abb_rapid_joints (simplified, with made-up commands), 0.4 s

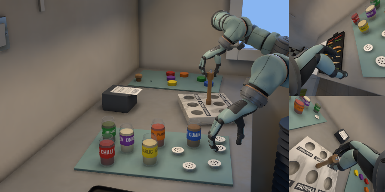R joints 113 84 -72 133 120 -120 141, 461 -230 157, 0 1 -100, 89 -46 0, 21, tips 8 21 105, 20 55 106, 4 53 105. L joints 107 63 -79 76 101 -76 62, 696 239 138, 0 0 -100, -100 0 0, 55, tips 12 -5 104, 20 -73 106, 5 -73 105. Torso joints 155. Base. Camera 1140 850 530, -33 -88 -35, -93 36 -1
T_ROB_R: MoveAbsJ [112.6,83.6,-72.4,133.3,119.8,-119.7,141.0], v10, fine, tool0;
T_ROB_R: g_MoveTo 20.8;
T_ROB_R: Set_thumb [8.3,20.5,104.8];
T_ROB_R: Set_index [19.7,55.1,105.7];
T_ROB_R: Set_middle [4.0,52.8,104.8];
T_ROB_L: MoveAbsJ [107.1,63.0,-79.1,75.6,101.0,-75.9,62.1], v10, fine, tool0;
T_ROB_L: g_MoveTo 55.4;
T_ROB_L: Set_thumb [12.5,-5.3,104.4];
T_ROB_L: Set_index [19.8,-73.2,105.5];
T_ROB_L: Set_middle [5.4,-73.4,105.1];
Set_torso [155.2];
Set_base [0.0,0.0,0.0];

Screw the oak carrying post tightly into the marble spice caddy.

T_ROB_R: MoveAbsJ [99.1,91.7,-58.9,134.4,109.8,-96.7,99.4], v150, fine, tool0;
T_ROB_R: g_MoveTo 28.5;
T_ROB_R: Set_thumb [10.9,16.6,103.8];
T_ROB_R: Set_index [19.7,59.5,105.5];
T_ROB_R: Set_middle [4.0,59.4,104.7];
T_ROB_L: MoveAbsJ [107.2,63.2,-79.1,75.9,100.9,-76.0,62.4], v10, fine, tool0;
T_ROB_L: g_MoveTo 55.0;
T_ROB_L: Set_thumb [12.3,-5.3,104.0];
T_ROB_L: Set_index [19.7,-72.6,105.1];
T_ROB_L: Set_middle [5.4,-73.6,105.1];
